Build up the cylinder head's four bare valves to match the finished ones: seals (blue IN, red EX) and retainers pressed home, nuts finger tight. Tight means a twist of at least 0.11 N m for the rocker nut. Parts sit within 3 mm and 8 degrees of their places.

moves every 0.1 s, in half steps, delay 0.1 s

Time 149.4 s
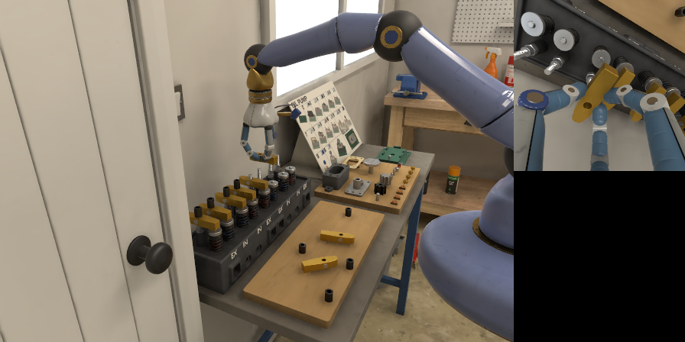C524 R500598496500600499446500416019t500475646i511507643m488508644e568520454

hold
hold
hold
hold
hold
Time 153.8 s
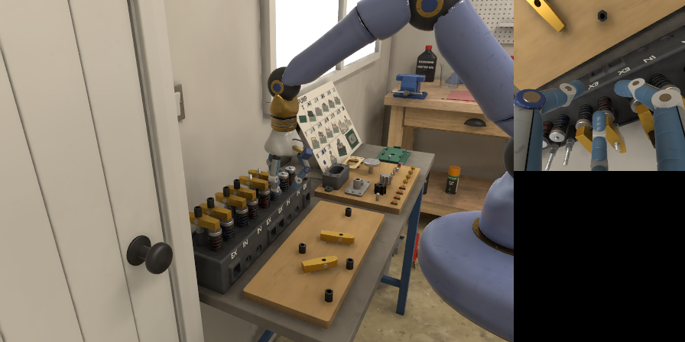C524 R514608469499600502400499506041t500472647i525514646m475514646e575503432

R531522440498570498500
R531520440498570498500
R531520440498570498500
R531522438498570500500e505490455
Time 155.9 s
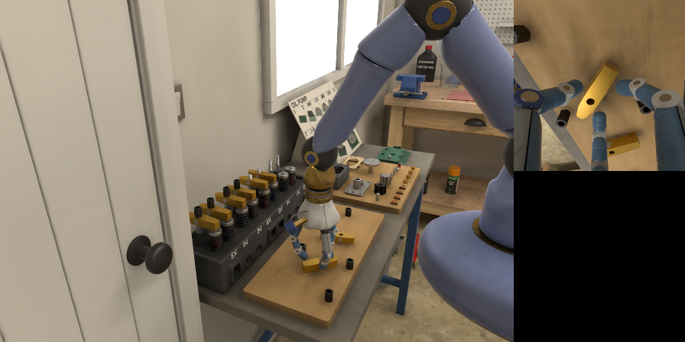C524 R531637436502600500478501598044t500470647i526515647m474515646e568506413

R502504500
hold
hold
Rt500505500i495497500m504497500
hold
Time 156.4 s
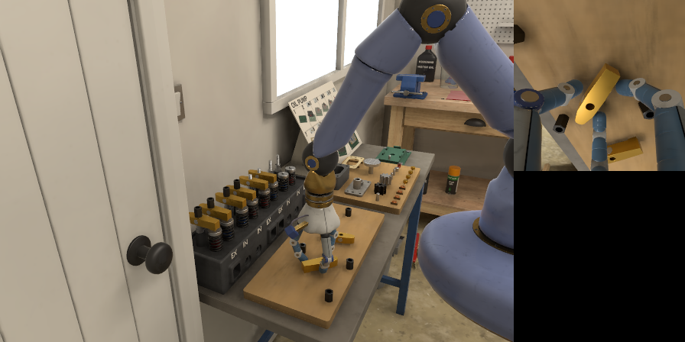C524 R531639436501600500478501598044t500470647i526515647m474515646e567507414

Rt500505500i495497499
Rt500505500i495497499m504498500
Rt500504499i495497498m504498499
Rt500514494i482489491m518490491
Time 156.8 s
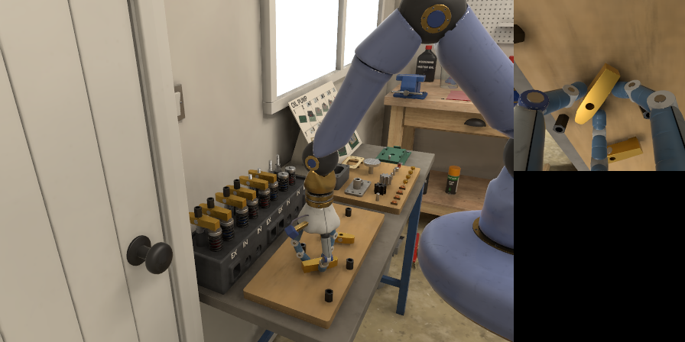C524 R531639436501600500478501598032t500476647i520512646m479513647e567507414

Rt500524487i471483481m529483481
Rt500526485i472483480m528482480
R500492500t500524488i483484488m515485490
R500480500t500520490i495485494m503487496
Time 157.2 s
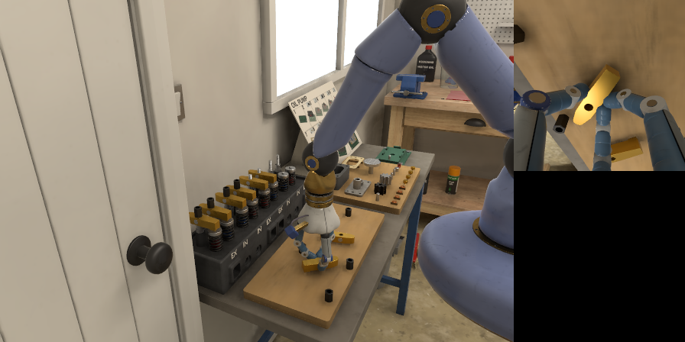C524 R531639436501600500478501598014t500478646i506510641m494510640e567507414

R498460504500498500500t500517492i499486497m499488499
R497438508500492500500t500515494i503487499m495489500
R493424525500478498500t500513495i507489501m492491502
R486422548500456498500t500511495i508492501m490494502
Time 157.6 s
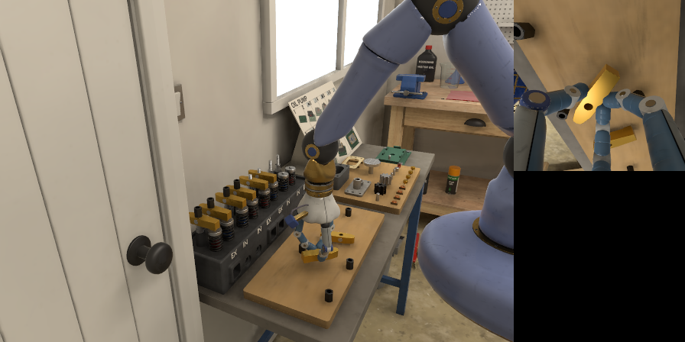C524 R530631437501600499476501597015t500477646i506509642m493509642e572503413

R480434567500440500500t500509497i509495502m490497503
R477452575500434500500t500508497i508497502m492498502
R477464579500430500500t500507497i506498501m495499501
R477472579500430500500m497497500
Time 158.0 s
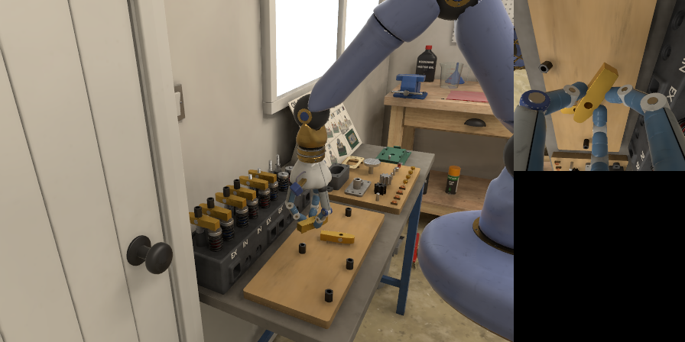C524 R527617449501600500440501580022t500476647i513509645m485510645e578499420

R477474577500430500500t500509497i502495500m498496500
R477474575500430500500t500513495i498493498m502493498
R477474577500428500500t500516493i493489495m507490495
R477474577500430502500t500515494m506490496
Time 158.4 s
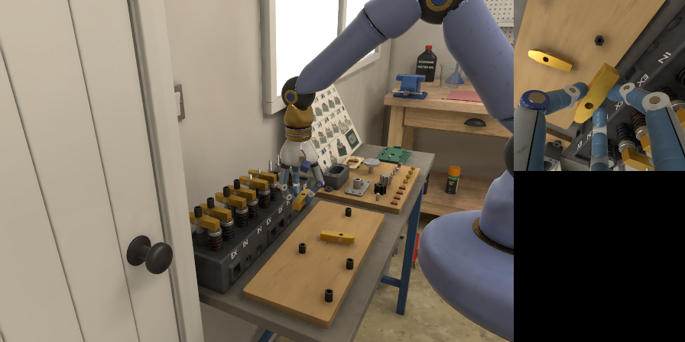C524 R522611466502600500408502540024t500477647i515510645m484510645e577501430

R479474577500430502500t500513495i496491497m504492497
R477474575500430502500t500512495i498492497m502493498
R477474575500430500500t500511495i499493498m500493498
R477474577502430500500i500493498m499494499
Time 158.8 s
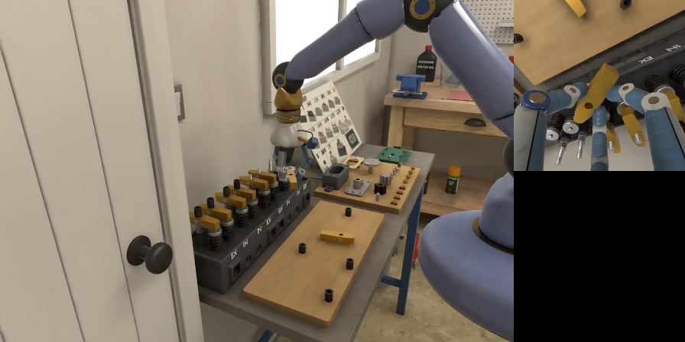C524 R517606482501600499401501488023t500477647i514509645m484509645e576506441

R479474577502430502500t500510496i500494499
R477476577500430502500t500512495i499493498m501494498
R478480573500432502500t500515494i497491497m503492497
R480488567502438502500t500514494
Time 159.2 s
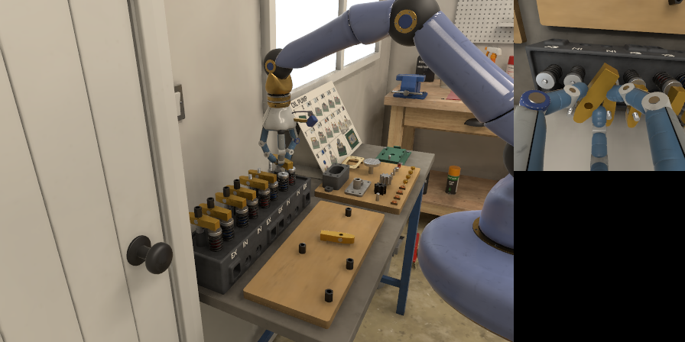C524 R512600499501600500420500440024t500476647i515509645m484509645e574514452

R486496552502452502500
R492506533502470500500
R494508517500486500500
hold
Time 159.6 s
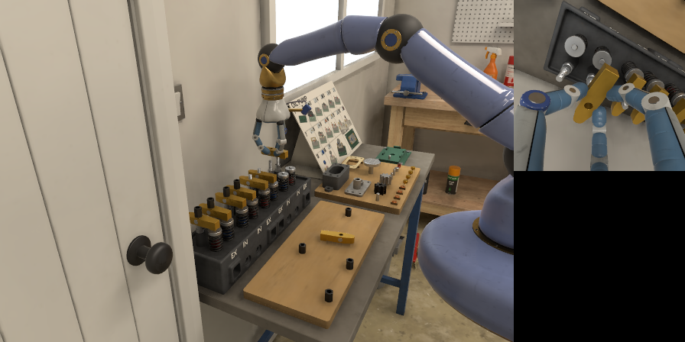C524 R509600510501600500447500415023t500477647i514509645m484509645e571524461

R500500500502500502500
R502500500502500502500
hold
R500498500
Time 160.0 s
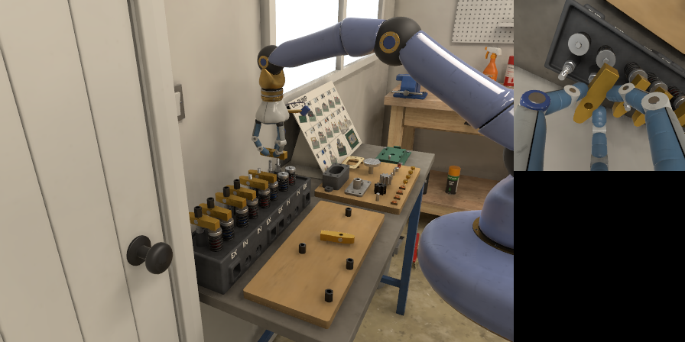C524 R508600511500600500448500415023t500477647i514509645m484509645e572523461

R500502498500498500500
R500508496500496500500
R500514498500494502500
R500516500
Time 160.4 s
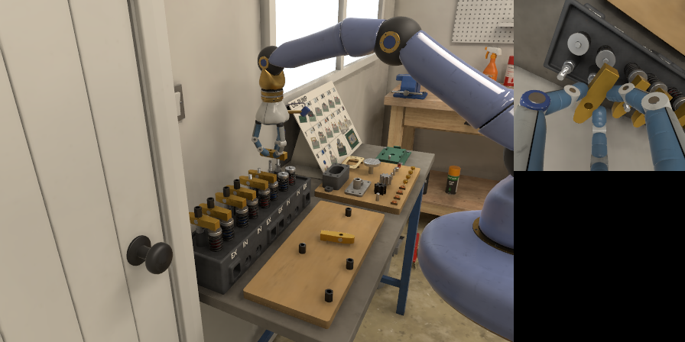C524 R508601510500600500449500414023t500477647i514509645m484509645e572523461

R500520500
R500530500e489508495
R500532500e490508497
R500526498e494508501
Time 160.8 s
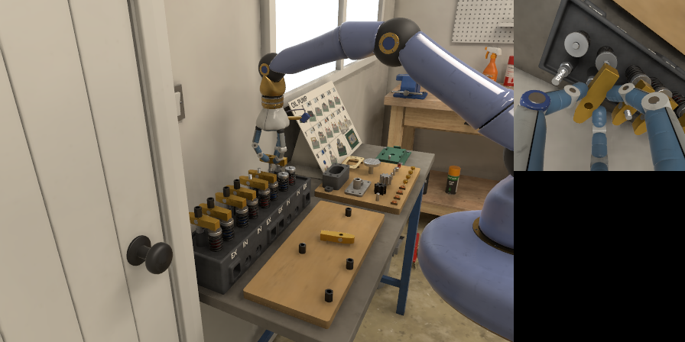C524 R508606510499600500450500413023t500477647i514509645m484509645e571524461

R500520498i498491497m502492498e498506502
R500516500
R500510500
hold
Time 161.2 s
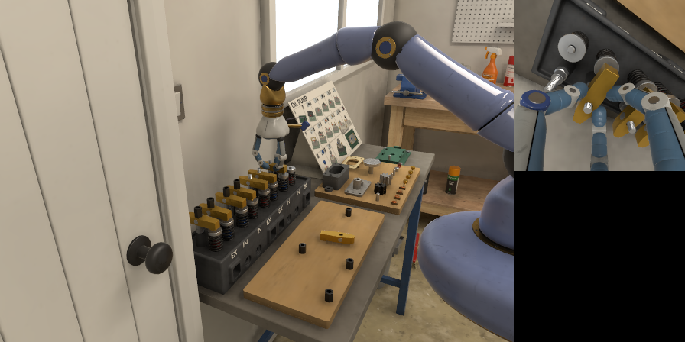C524 R508611510499600500450500413023t500477647i514509645m484509645e570525461

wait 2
Rt500507497i499496499m501496499
Rt500499500i499500500m501500500
Ri501500500m499500500
Rt500499500i502501500m498501500
Rt500499500i503501500m497501500
Rt500498500i503501500m497501500
Rt500496500i508504501m494503501
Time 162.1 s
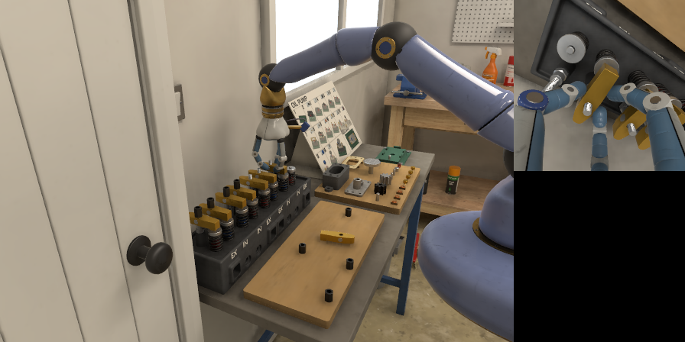C524 R508611510499600500450500413027t500474647i516510645m483510645e570525461

Rm494503501
Rt500499499i506503501
Rt500501500
R500492500t500501500m498501501
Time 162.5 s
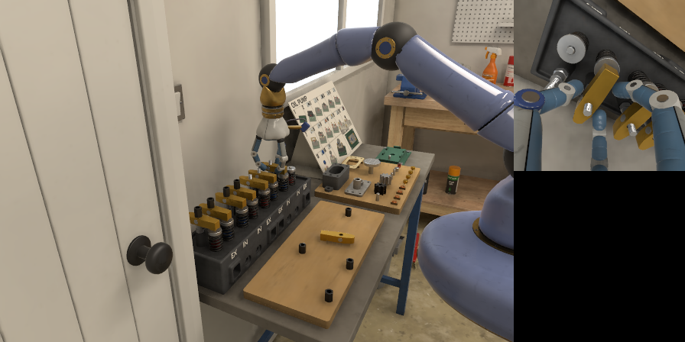C524 R508611510499600500450500413039t500470647i523514646m477513646e570525461

R500480500i501500501
R505462495500510500500
R512446486500526500500
R521454473500546500500
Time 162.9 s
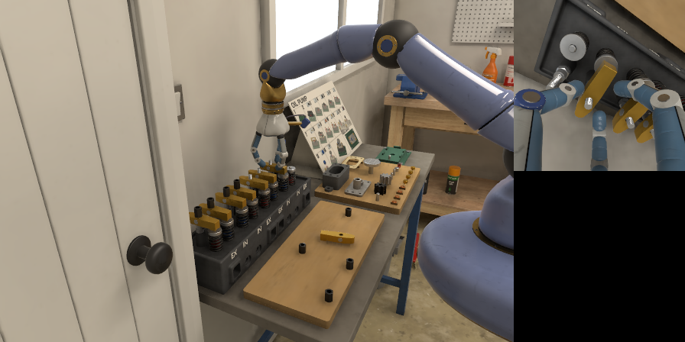C524 R509607510499600501448500415040t500471647i524514647m475514647e571523460

R528478464498562500500
R534502460498572498500
R533514458498574498500
R533518458498574500500
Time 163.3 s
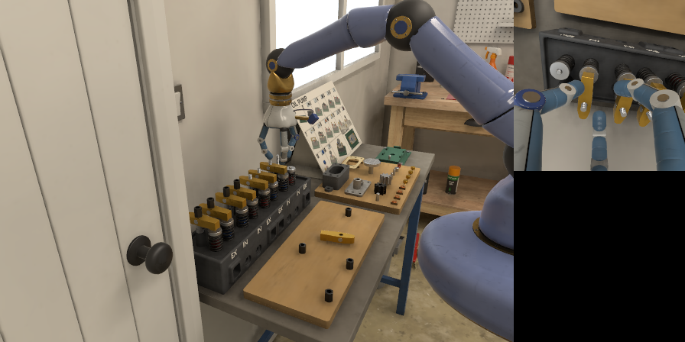C524 R514602503499600501418500443041t500471647i524514647m475514647e574514453

R534520460498574500500
R534522460498574498500
R533522458498576498500
R533522458500574500500
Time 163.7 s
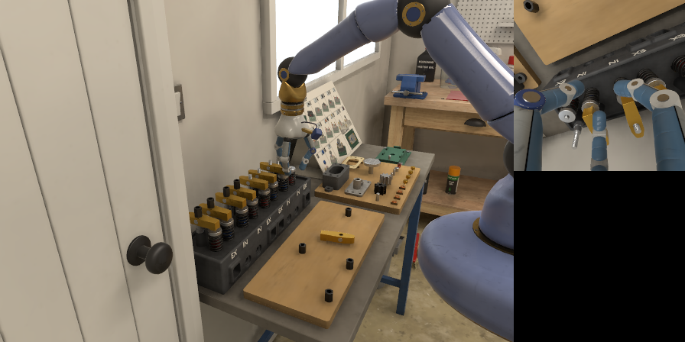C524 R521606494500600500400500495041t500471647i524514647m475514647e576508446

R535522460500574500500
R534522460498574498500
R533520458498574500500
R533520458500574500500
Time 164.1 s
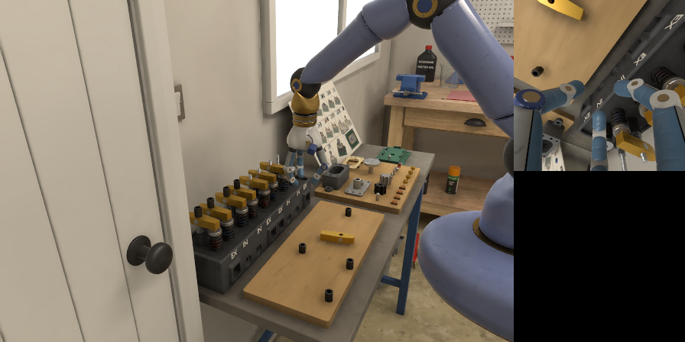C524 R528611486500600500413500549041t500471647i524514647m475514647e578503439

R534520460500576498500
R534522460498576498500e496492464
R534522460498574500500
R533522458500572500500
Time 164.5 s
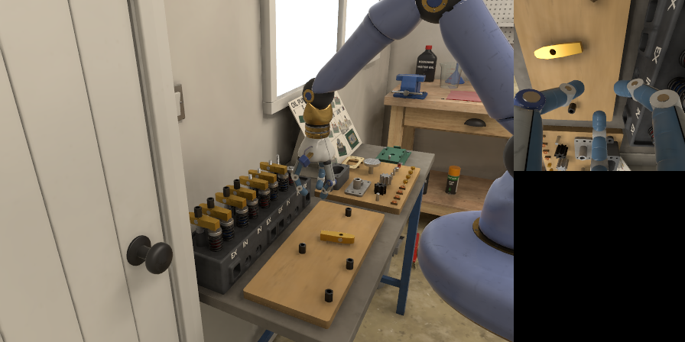C524 R536616477501600500452500588041t500471647i524514647m475514647e578501431

R534524460500574498500
R534526460500572498500
R532528462500568500500
R525528469500556500500
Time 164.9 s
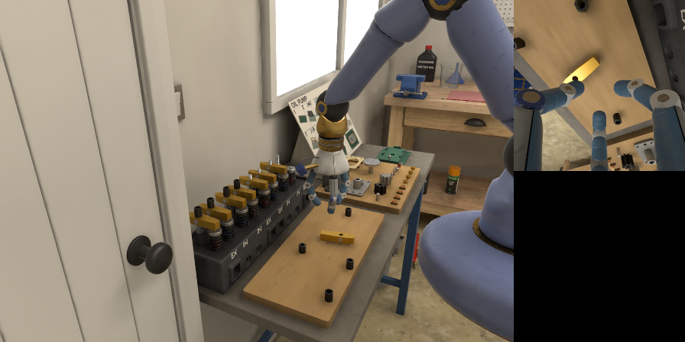C524 R543621468501600500504500600041t500471647i524514647m475514647e578499425

R516528482500536500500
R507520491500516498500
R504508498
R502500500500500500500
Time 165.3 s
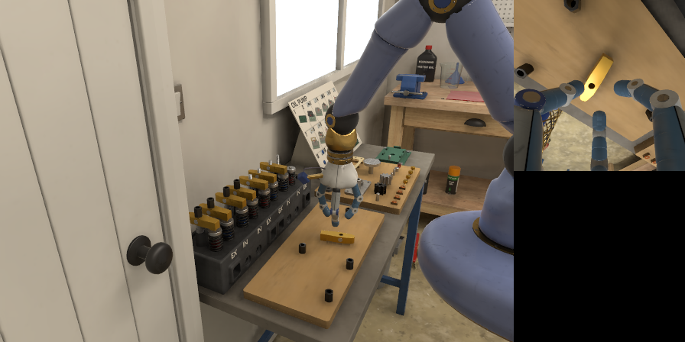C524 R546627463502600500533500594041t500471647i524514647m475514647e576501422

hold
R500500500
R498508500t500499500i502501500m499501500
R500520500
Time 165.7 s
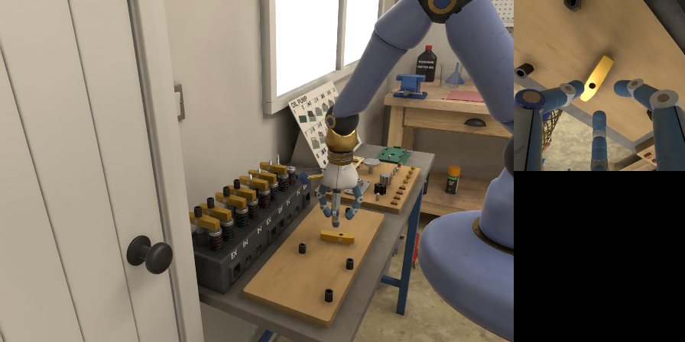C524 R547627463501600500533500594041t500471647i524514647m475514647e576500422

R500534500498502500500
R500548500t500499500
R500548500
R500536500
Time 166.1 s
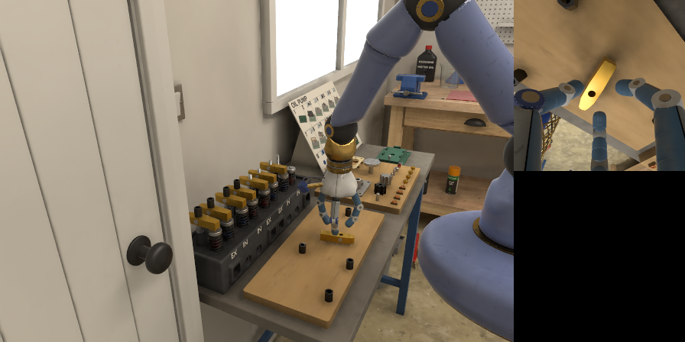C524 R547635463502600499534500594043t500470647i526515647m474515647e570506427

R500520500
hold
hold
hold
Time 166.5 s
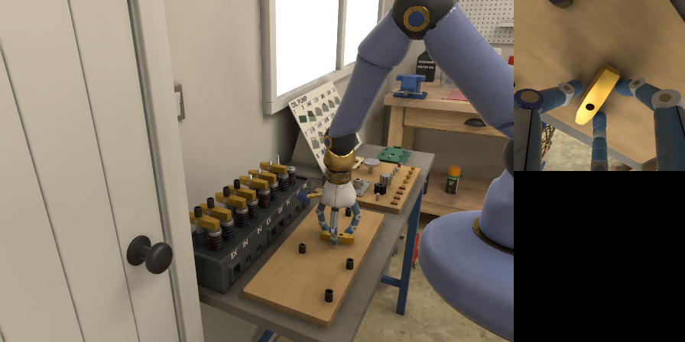C524 R546639463501600499534500594044t500470647i526515647m474515647e569507428

Rt500505500i495497500m504497500
hold
Rt500505500i495497500m504497500
Rt500505500i495497500m505497500
Rt500509497i488493495m511493495
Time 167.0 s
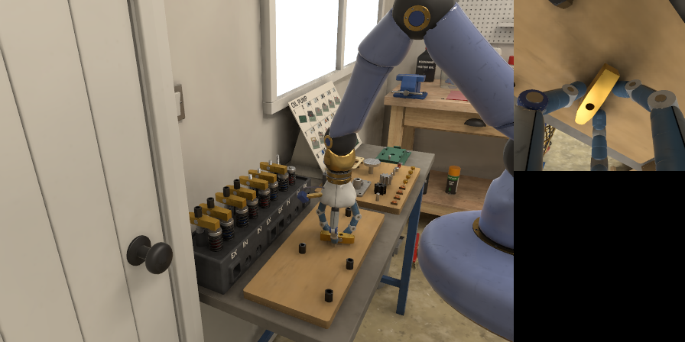C524 R546639463501600499534500594035t500475647i522512647m478513647e569507428

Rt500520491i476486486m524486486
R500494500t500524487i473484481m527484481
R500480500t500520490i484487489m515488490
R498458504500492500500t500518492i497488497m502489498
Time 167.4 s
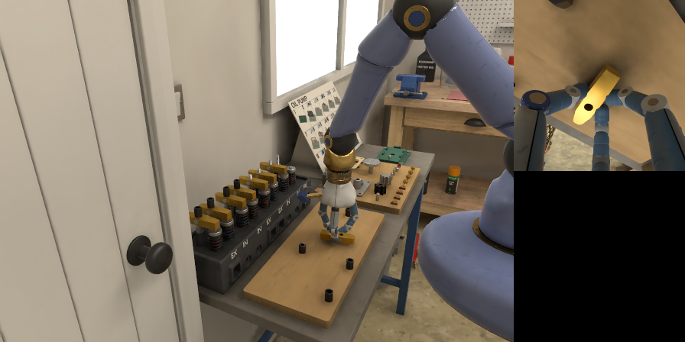C524 R546638463501600499534500594014t500478646i506510641m494510640e570506427

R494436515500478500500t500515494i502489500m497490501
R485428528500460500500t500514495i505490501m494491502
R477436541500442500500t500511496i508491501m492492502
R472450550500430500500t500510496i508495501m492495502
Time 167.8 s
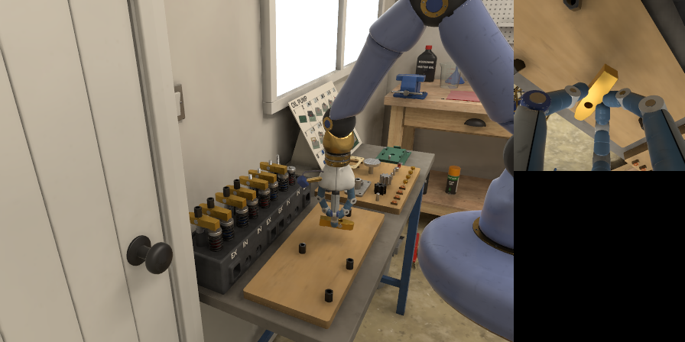C524 R545627466501600499519501598016t500477647i508509643m491509643e576501426

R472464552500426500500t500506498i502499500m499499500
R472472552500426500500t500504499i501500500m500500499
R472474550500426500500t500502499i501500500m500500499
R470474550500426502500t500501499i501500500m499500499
